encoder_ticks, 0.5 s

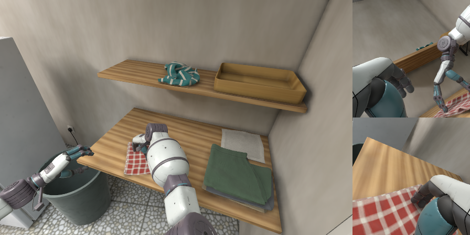R joints 69 25 -56 76 68 -59 -30, 795 -16 802, 0 0 -100, 44 90 0, 109, tips 21 -6 153, 30 123 155, 6 123 154. L joints 4 25 -8 116 -43 5 64, 612 171 874, 80 -32 -50, -46 19 -87, 62, tips 21 -17 153, 30 -99 154, 6 -99 154. Torso joints 501. Base. Camera 246 -393 1504, 78 26 -57, 33 -94 2
2828,2329,1415,2910,2822,1379,1712,109,21,-6,153,30,123,155,6,123,154,2091,2327,1954,3372,1559,2102,2777,62,21,-17,153,30,-99,154,6,-99,154,501,0,0,2048

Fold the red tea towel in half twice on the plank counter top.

2843,2317,1415,2867,2948,1299,1475,111,21,-9,153,30,122,155,6,124,154,2091,2327,1954,3371,1559,2102,2777,62,21,-17,153,30,-99,154,6,-99,154,501,0,0,2048
